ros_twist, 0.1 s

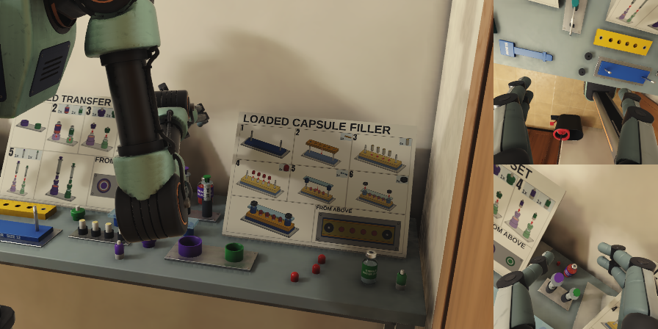R 520 -249 234, 90 7 -42, 28 -85 44, 66, tips 0 -42 146, 12 41 147, -12 41 147. L 410 362 259, 0 0 -100, 0 -100 0, 126, tips 0 75 145, 12 -74 147, -12 -74 147. Base. Camera -756 -490 604, 94 6 -34, 7 -100 2

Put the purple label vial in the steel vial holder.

right_twist: {linear: {x: 0.023, y: -0.004, z: -0.040}, angular: {x: 0.32, y: 1.03, z: -0.41}}
right_gripper: {position: 0.066}
right_thumb: {thumb_x: 0.000, thumb_y: 0.000, thumb_z: 0.000}
right_index: {index_x: 0.000, index_y: 0.000, index_z: 0.000}
right_middle: {middle_x: 0.000, middle_y: 0.000, middle_z: 0.000}
left_twist: {linear: {x: 0.000, y: 0.000, z: 0.000}, angular: {x: 0.00, y: 0.00, z: 0.00}}
left_gripper: {position: 0.126}
left_thumb: {thumb_x: 0.000, thumb_y: 0.000, thumb_z: 0.000}
left_index: {index_x: 0.000, index_y: 0.000, index_z: 0.000}
left_middle: {middle_x: 0.000, middle_y: 0.000, middle_z: 0.000}
cmd_vel: {linear: {x: 0.000, y: 0.000}, angular: {z: 0.00}}
